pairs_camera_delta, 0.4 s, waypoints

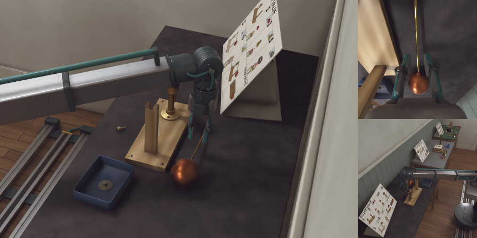R 56 45 1580, -8 83 55, 95 23 -20, 29. Camera 1092, 5 -78 -63

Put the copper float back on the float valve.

position x=-1 y=+31 z=+25
